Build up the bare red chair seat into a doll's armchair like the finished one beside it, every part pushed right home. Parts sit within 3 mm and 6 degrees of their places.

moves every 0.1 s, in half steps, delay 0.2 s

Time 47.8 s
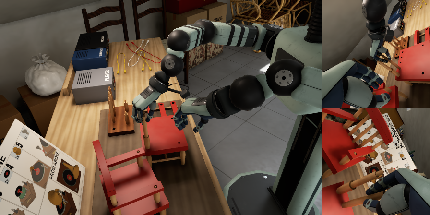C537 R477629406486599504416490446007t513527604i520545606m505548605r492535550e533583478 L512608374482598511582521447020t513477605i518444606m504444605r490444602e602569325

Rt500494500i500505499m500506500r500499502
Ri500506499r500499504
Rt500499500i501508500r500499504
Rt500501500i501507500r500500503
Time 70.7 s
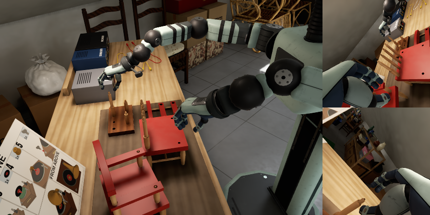C537 R435635471465593495407465487037t513514604i520564606m506564605r491534555e533592517 L512608374482598511582521447020t513477605i518444606m504444605r490444602e602569325

R506518501t500504500i500496500m500497500
R507538500t500505500i500494500m500495500
R507548500t500505500
R506544501t500504500i500494500m500495500e497530499
R504538502t500504500i500494500m500496500
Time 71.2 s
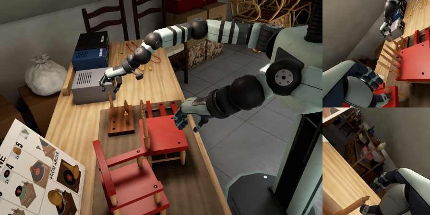C537 R435639470465593495407465487032t513517604i520561606m506561605r491534555e533594517 L512608374482598511582521447020t513477605i518444606m504444605r490444602e602569325

R504532502i500494500m500496500
R504518502t500504500i500494500m500495500
Rt500504500i500494500
Rt500504500i500494499m500495500
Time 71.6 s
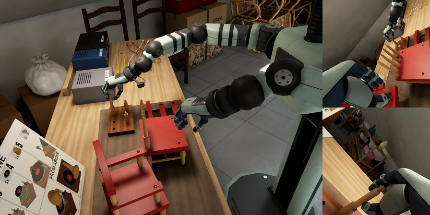C537 R436648470465594495407465487021t513521604i520554606m506556605r491534555e533599518 L512608374482598511582521447020t513477605i518444606m504444605r490444602e602569325

Rt499504500i500494499m500495500
Rt499504500i500494500m500495500
Rt500504500m500495500
Rt500501500i500499500m500499500
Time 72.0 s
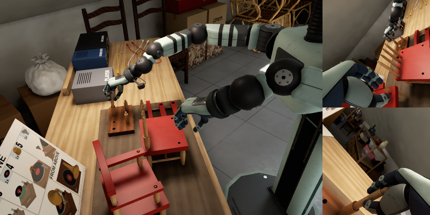C537 R436648471465593495407465487011t513526604i520547605m506550605r491534555e533599518 L512608374482598511582521447020t513477605i518444606m504444605r490444602e602569325

Rt501506498i499499498m499498498r500500499
Rt501508497i499499498m499497498r500500498
Rt500507498i500498499
R503496501t500505499m500496499r500500498
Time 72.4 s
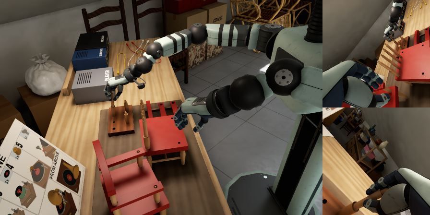C537 R436648471465593495407465487007t513527605i520544605m506549605r491534555e533599518 L512608374482598511582521447020t513477605i518444606m504444605r490444602e602569325

R503482501r500500498
R502468499i499498500r500500498
R505456497
R511452491
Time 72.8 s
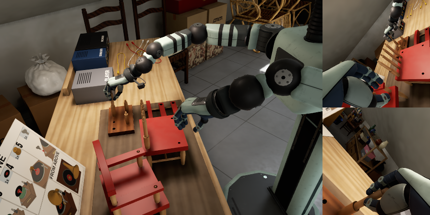C537 R436647471465594495407465487006t513528604i520544605m505549605r491534552e533599518 L512608374482598511582521447020t513477605i518444606m504444605r490444602e602569325

R529440475501496497500
R545432456501492494500r500501499
R559428443501490494500e501466490
R564434437503488493500e499470484
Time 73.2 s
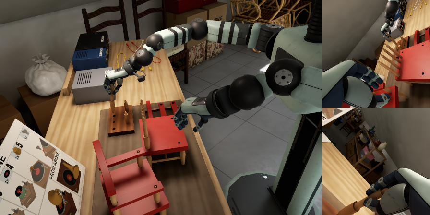C537 R438638468466594495407465486006t513528604i520544605m505548605r491534551e533593518 L512608374482598511582521447020t513477605i518444606m504444605r490444602e602569325

R568436435503486493500
R567440433502486492500
R570448431502488492500t499505498i500499499
R572458430502488492500
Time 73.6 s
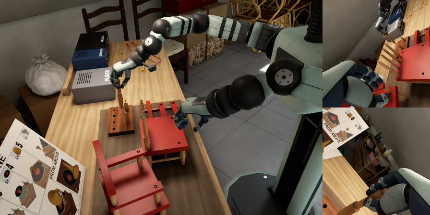C537 R451623455470595493408469477006t513528604i520544605m505548605r491535550e534585516 L512608374482598511582521447020t513477605i518444606m504444605r490444602e602569325

R574480429502486492500
R572500430502486492500e494496464
R555524448501490494500
R532534468502494496500
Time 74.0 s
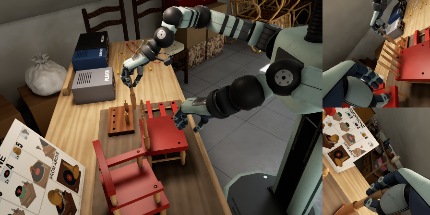C537 R466615440476597492408475468006t513528604i520543605m505548605r491535550e534578510 L512608374482598511582521447020t513477605i518444606m504444605r490444602e602569325

R514526489
R506510499499498498500
hold
hold
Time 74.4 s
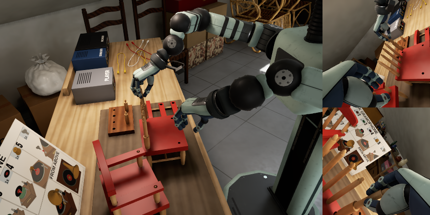C537 R474621432480598493409479463006t513528604i520543605m505548605r491535550e533580506 L512608374482598511582521447020t513477605i518444606m504444605r490444602e602569325

hold
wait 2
R500498504
hold
R502498503
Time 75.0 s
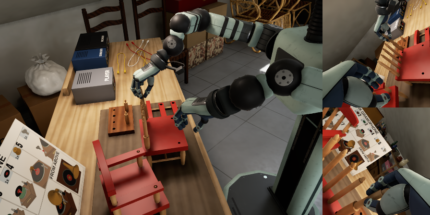C537 R474621432480598492410479463006t513528604i520543605m505548605r491535550e532580506 L512608374482598511582521447020t513477605i518444606m504444605r490444602e602569325

hold
hold
R503500501500500504500t498505499i500500501m500496498
R503504498502500508500
R501508494503500512500
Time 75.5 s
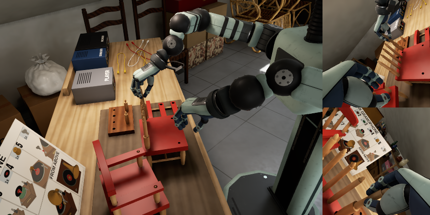C537 R474621432480598492410479463006t513528604i520543605m505548605r491535550e533580506 L512608374482598511582521447020t513477605i518444606m504444605r490444602e602569325

R501508494502500511500i499498499
R503510498501500506500
R503510501
R501510502
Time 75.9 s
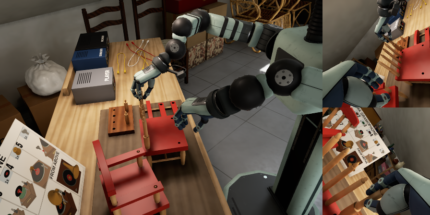C537 R473622431474596494411473462006t512527604i520543606m505548605r491535550e532581506 L512608374482598511582521447020t513477605i518444606m504444605r490444602e602569325

R502510503
R501498502t501506498m500495498
R501496502t501507499r500500499
hold
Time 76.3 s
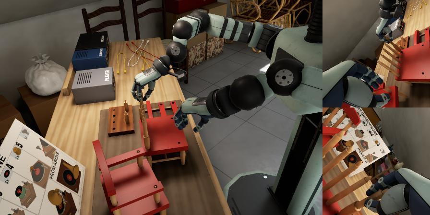C537 R474624431473596494412472462005t511528604i519543605m505549605r491535550e532582506 L512608374482598511582521447020t513477605i518444606m504444605r490444602e602569325

hold
hold
hold
Rt500505498
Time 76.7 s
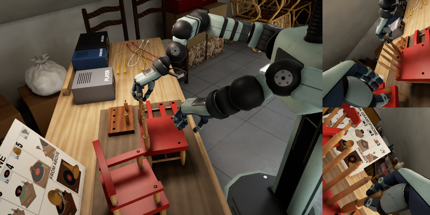C537 R473624430473596494411473462005t512528605i519543605m506549605r491535549e532582506 L512608374482598511582521447020t513477605i518444606m504444605r490444602e602569325

R502494503i501500500
R502490503
R503490501
R503494501
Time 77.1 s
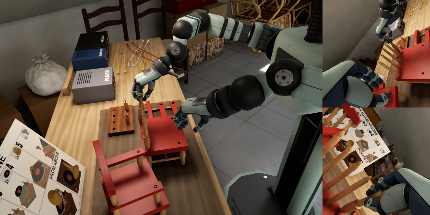C537 R473624431473596494411473462005t512528605i519543605m506548605r491535549e532582506 L512608374482598511582521447020t513477605i518444606m504444605r490444602e602569325

Ri499499499m499496498r500500501
hold
hold
R501500502500500493500
